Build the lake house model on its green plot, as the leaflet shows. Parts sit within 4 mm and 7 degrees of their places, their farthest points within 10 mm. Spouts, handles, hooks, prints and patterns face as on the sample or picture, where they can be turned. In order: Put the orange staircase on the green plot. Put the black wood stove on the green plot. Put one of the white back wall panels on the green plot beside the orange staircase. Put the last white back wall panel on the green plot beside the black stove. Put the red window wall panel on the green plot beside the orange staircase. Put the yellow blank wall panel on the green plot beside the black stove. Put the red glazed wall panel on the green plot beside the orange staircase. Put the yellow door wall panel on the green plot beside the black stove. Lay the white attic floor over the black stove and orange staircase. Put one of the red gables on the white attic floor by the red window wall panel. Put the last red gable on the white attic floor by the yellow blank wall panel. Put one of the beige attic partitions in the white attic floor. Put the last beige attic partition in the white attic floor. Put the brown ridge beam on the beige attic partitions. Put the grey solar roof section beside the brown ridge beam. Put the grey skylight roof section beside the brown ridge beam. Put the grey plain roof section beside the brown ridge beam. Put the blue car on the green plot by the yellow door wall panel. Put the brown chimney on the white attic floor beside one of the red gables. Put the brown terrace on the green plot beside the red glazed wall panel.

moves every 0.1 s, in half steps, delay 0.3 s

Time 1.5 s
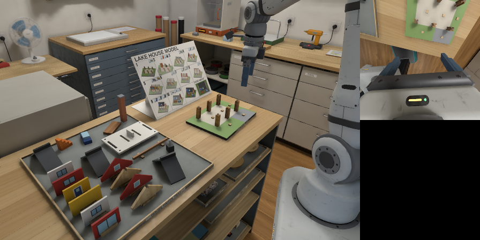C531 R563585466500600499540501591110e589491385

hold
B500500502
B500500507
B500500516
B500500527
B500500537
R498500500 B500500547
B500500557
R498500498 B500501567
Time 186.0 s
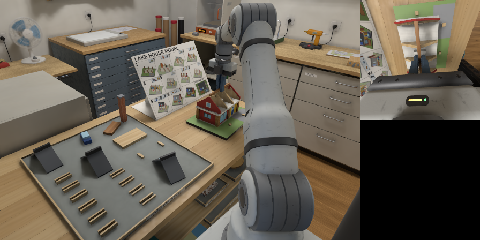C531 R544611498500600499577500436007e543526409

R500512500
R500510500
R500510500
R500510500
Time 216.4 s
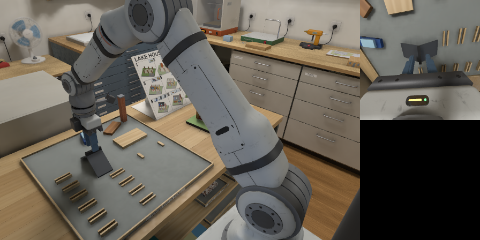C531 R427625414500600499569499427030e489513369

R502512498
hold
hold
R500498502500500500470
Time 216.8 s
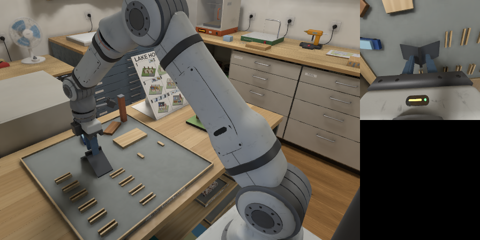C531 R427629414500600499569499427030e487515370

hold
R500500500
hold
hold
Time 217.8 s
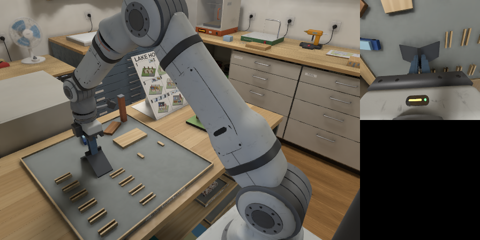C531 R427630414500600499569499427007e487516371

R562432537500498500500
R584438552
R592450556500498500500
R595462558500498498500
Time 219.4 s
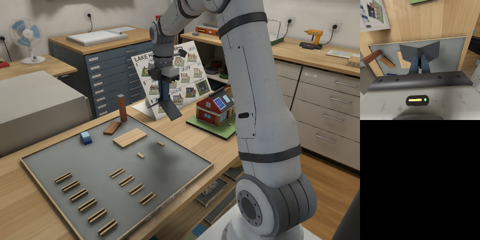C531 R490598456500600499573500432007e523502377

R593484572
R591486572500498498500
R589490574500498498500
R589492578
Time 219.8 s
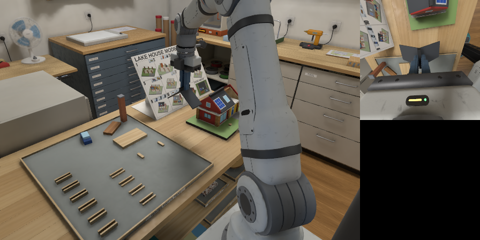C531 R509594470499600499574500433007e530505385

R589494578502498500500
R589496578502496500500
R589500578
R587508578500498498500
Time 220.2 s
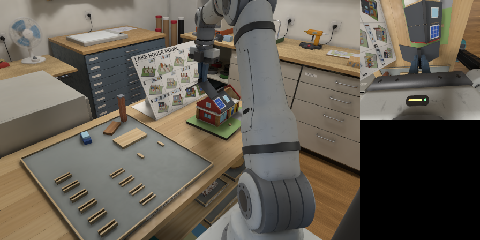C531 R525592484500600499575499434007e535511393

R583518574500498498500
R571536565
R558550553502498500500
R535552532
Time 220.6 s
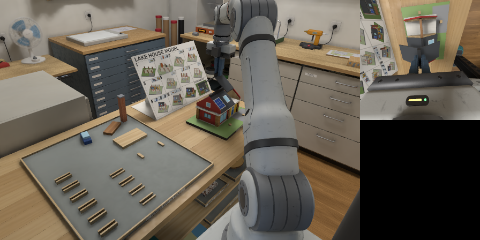C531 R543593499500600499576499436007e542522406

R515540515
R502522502
hold
hold
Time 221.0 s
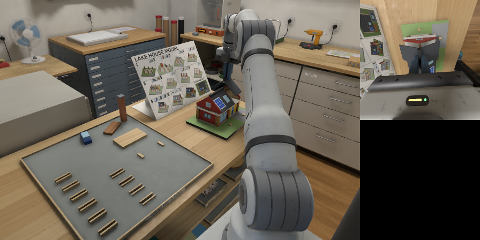C531 R553602509500600499577500436007e547536416

hold
hold
hold
R502504500
R502508498
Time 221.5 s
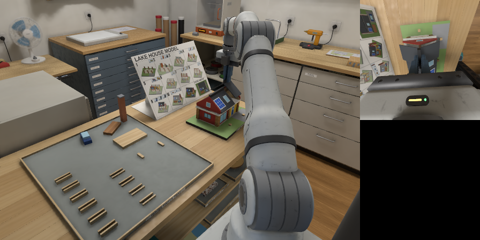C531 R553604509500600500577500436007e548537417

R504510498
R502506498
R500506500
R500506500
R500508500
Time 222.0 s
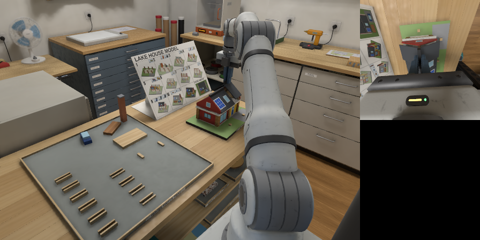C531 R553606509500600499577500436007e548537417

R500508500
R500510500
R500512500
R500512500
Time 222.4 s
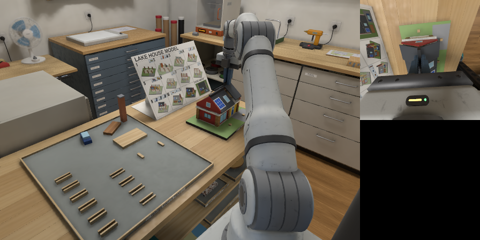C531 R553607509500600500577500436007e548537417

R500512500
R500510500
R500508500
R500506500
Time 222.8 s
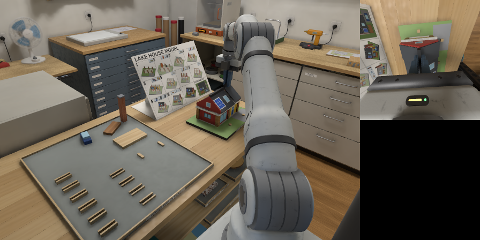C531 R553610509500600499577500436007e548538417

hold
hold
R500500500
R500498500500500500511
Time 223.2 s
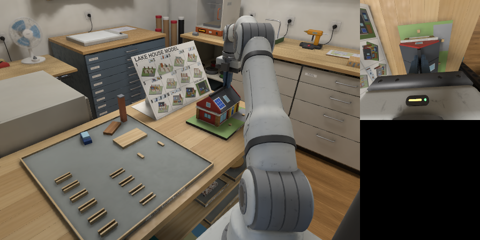C531 R553611509500600499577500436007e548538417

hold
hold
hold
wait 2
R500478498
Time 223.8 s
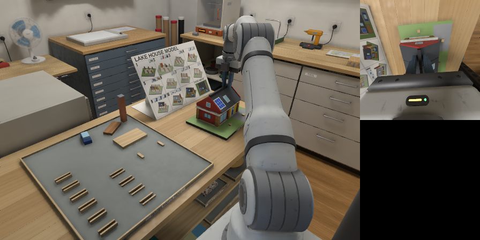C531 R553611509500600499577500436018e548538417

R492458496500500500504
R461450484500502500500
R425458471498504500509
R402474461500506500500
R396490457500506500504
R394500455500506500500
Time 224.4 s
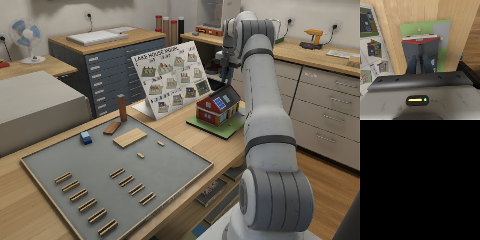C531 R548604507500600499577500436026e544533414

R392504457500508500505
R392504457500508502500
R394506457500506502505
R394508457500506500500
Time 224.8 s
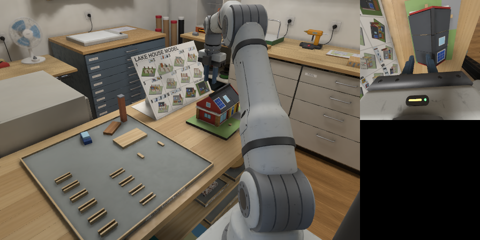C531 R527602498500600499574499433035e534524407

R392510457500506500504
R392512457498506500500
R396512457500506502505
R396514457500508502500
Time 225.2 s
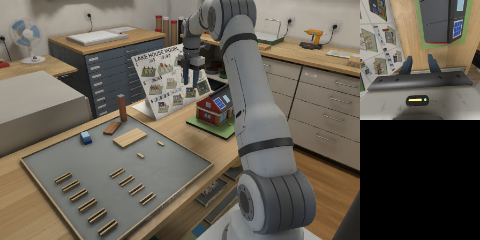C531 R505603490500600500570500429044e525520402

R394516457500508502504
R394518457500506500500
R394520459500506500505
R396520457500506500500
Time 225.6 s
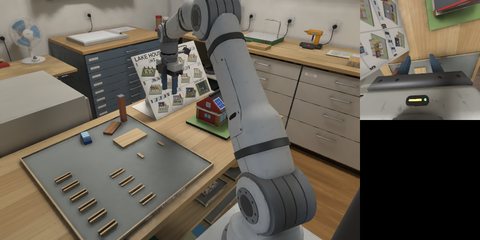C531 R487606482500600500567500426050e517520399

R396524457500506502504
R396526457500506502500
R396526457500506500505
R396528459500506500500
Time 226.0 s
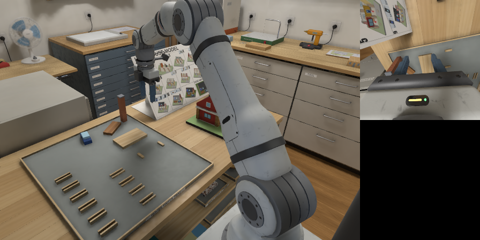C531 R462610472500600500563499423062e504523396

R396530459500506500504
R398532459500508502500
R398534457500508502504
R400534457500506502500
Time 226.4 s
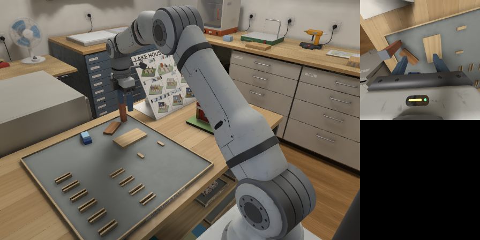C531 R441616464501600500560499420071e493529394

R402538459500506500504
R410544464
R423550468500504500500
R451546480
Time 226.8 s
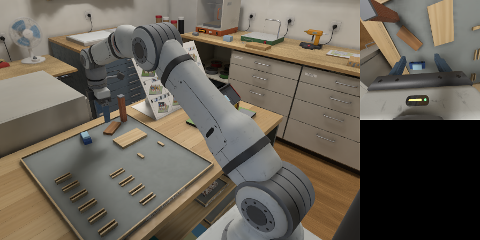C531 R420623456500600500556500417079e481539392

R476536491500502502500
R494520498
R498506500
hold
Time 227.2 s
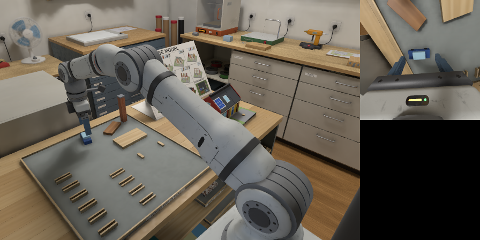C531 R407631450501600500554499416080e474548391

hold
R500518500
R500536502
R500544502
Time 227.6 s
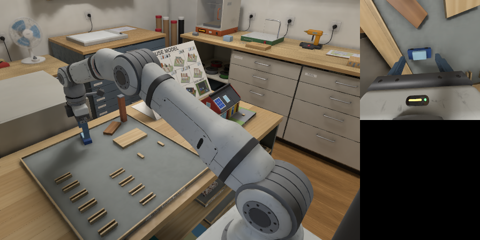C531 R406634450500600500553500415080e473550391

R500536502
R502520498
hold
R500500500
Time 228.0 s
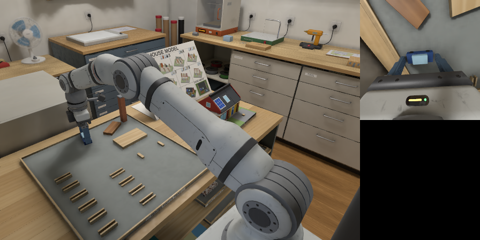C531 R406641451500600500553500415080e472553392

R500500500500500500460
R500500500500500500460
R500498500500500500460
R500498500500500500460
R500500500500500500460
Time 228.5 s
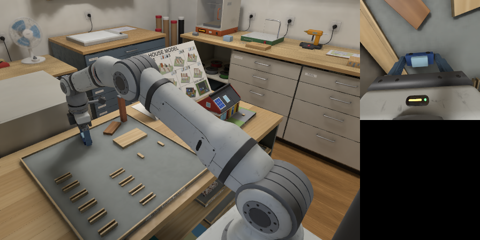C531 R406643450500600500553500415080e472554392

R500500500500500500490
R500498500500500500490
R500498500500500500490
hold
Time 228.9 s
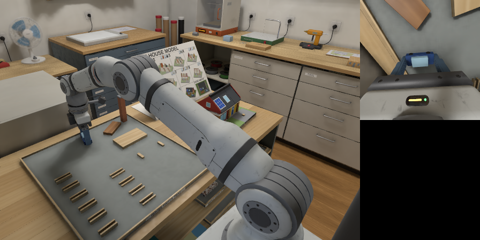C531 R406642451500600500553500415069e472554392

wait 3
R502478498
R510456498500498500500
R544446498500488500500
R582452496500478500500
R610466495500472500500
R618480493500468500500
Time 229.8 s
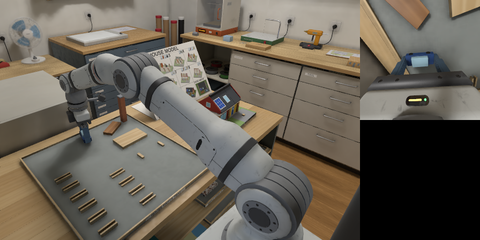C531 R407637450500600500555500416069e475547391

R618490493500468498500
R618492495500468498500
R620492495500468498500
R620492497500468500500
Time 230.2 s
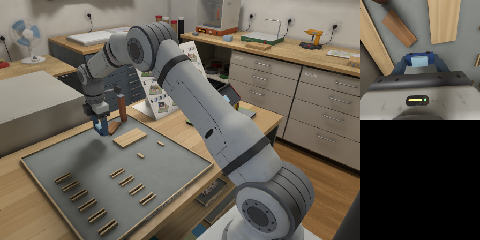C531 R426632449499600500568500427069e485532390

R620492497500468500500
R620492499498466498500
R620492501498466498500
R618492503500466498500
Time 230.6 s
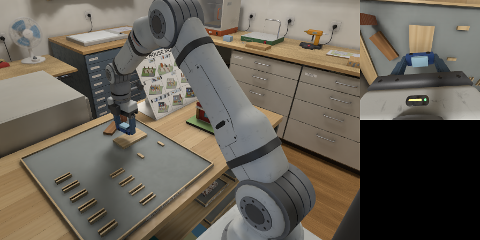C531 R453630448499600500585501447069e502517387

R618492503500466498500
R618492503500466498500
R620492507500466500500
R620492509500466500500
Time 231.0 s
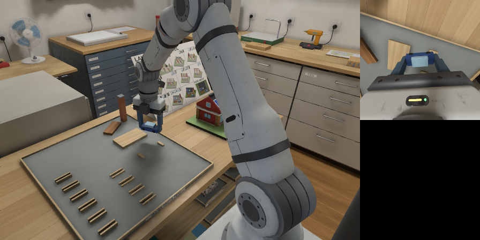C531 R475629448499600499594500466069e511511386

R620492511500466498500
R618494513500466498500
R617494515500464498500
R619492519500464498500
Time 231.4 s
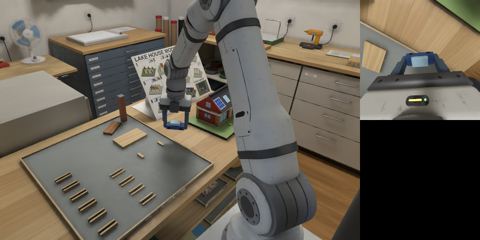C531 R502627450499600499600501492069e526506385

R617492523500462498500
R615494529500462500500
R612496537500462500500
R612496545500462498500
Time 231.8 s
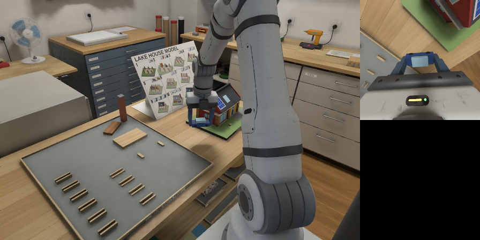C531 R523626452500600499599501514069e534505385

R606494555500462498500
R597496565500462498500
R582498582502464500500
R570500593502466500500
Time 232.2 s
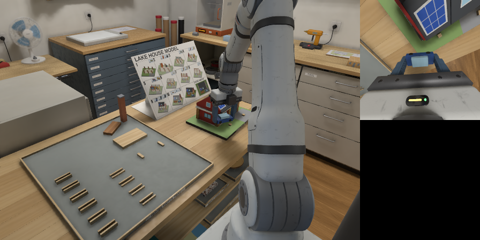C531 R549625461500600499590501543069e547508391

R557508601500468498500
R552518598500470498500
R544536590502474500500
R537550574502478500500
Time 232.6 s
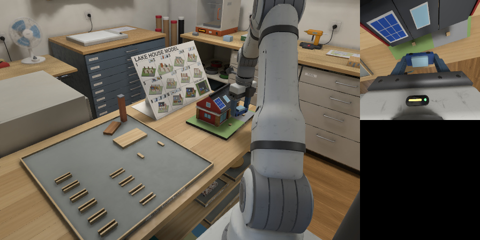C531 R565624478499600499577501564069e554519402

R522552545502486500500
R507542518
R500522502
hold
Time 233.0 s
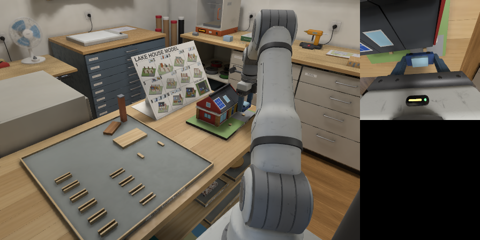C531 R574632495500600498564501577069e558535414

hold
R498500500
hold
hold
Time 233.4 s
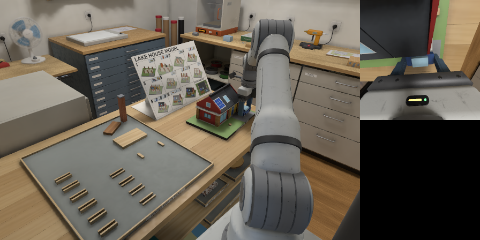C531 R574636496500600499564501577069e559536415

R500502500
R500506500500500502500
R500510500
R502512500500500502500
R502510500
R502506500
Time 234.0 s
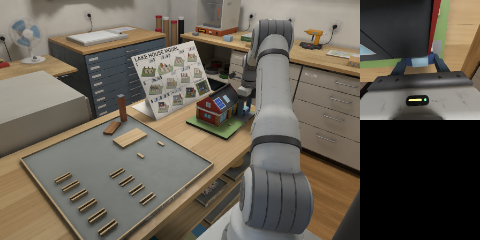C531 R574637496499600499564501577069e559536415

R500502500
R498502500
hold
R498502498
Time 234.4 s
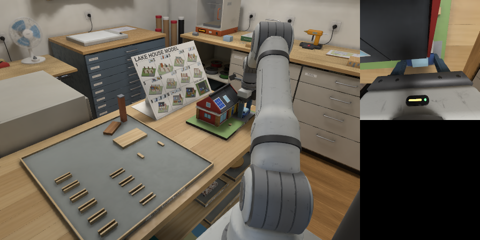C531 R574639496498600499564502577069e559537416

hold
R500500498
R500502500
R500504500
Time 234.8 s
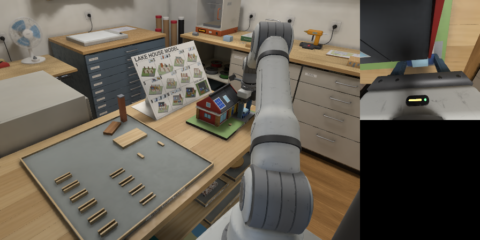C531 R574640496499600499564502577069e559537415

R500506500
R500504500
R500504500
R500504500
hold
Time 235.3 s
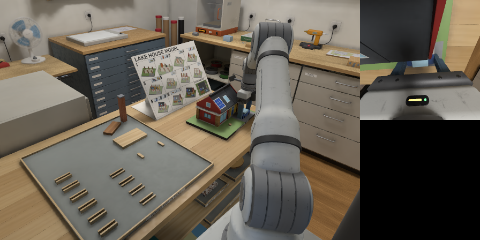C531 R574640496498600499564502577069e559538416

hold
R500500500
R500498500500498502511
hold
hold
